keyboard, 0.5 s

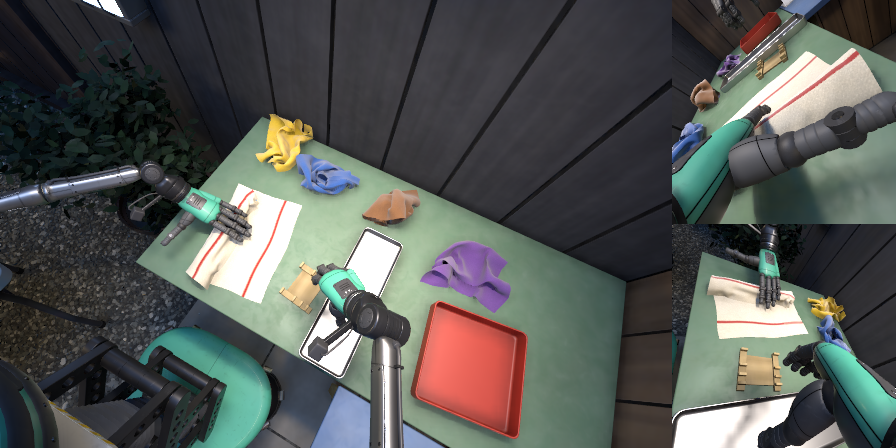R 19 670 135, -8 100 -5, -48 1 88, 89, tips 15 -5 124, 21 99 125, 4 99 125, -13 99 122, -28 98 106. L -302 810 365, 8 100 -4, -92 9 37, 96, tips 122 -3 33, 27 -143 97, 4 -154 102, -17 -145 97, -40 -123 85. Base. Camera 1560, 5 90 43, 100 -5 0

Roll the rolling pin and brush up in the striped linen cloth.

L> f4
